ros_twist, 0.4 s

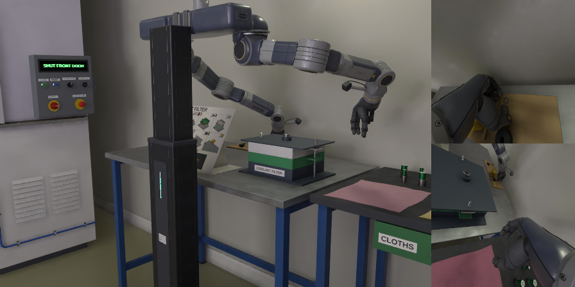R 371 -477 1058, 0 0 -100, 66 76 0, 52, tips 15 13 124, 23 80 126, 7 80 125, -10 41 66, -22 40 59. L 669 117 869, 2 1 -100, -81 -59 -2, 12, tips 17 -28 106, 17 -66 108, 6 -44 74, -10 -40 66, -22 -38 59. Base. Camera -962 -1181 1270, 66 73 -17, 74 -67 -1

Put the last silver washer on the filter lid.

right_twist: {linear: {x: 0.000, y: 0.000, z: -0.001}, angular: {x: 0.00, y: 0.00, z: 0.00}}
right_gripper: {position: 0.052}
right_thumb: {thumb_x: 0.000, thumb_y: 0.000, thumb_z: 0.000}
right_index: {index_x: 0.000, index_y: 0.000, index_z: 0.000}
right_middle: {middle_x: 0.000, middle_y: 0.000, middle_z: 0.000}
right_ring: {ring_x: 0.000, ring_y: 0.000, ring_z: 0.000}
right_little: {little_x: 0.000, little_y: 0.000, little_z: 0.000}
left_twist: {linear: {x: 0.001, y: 0.000, z: -0.002}, angular: {x: 0.00, y: 0.00, z: 0.00}}
left_gripper: {position: 0.012}
left_thumb: {thumb_x: 0.000, thumb_y: 0.000, thumb_z: 0.000}
left_index: {index_x: 0.000, index_y: 0.000, index_z: 0.000}
left_middle: {middle_x: 0.000, middle_y: 0.000, middle_z: 0.000}
left_ring: {ring_x: 0.000, ring_y: 0.000, ring_z: 0.000}
left_little: {little_x: 0.000, little_y: 0.000, little_z: 0.000}
cmd_vel: {linear: {x: 0.000, y: 0.000}, angular: {z: 0.000}}
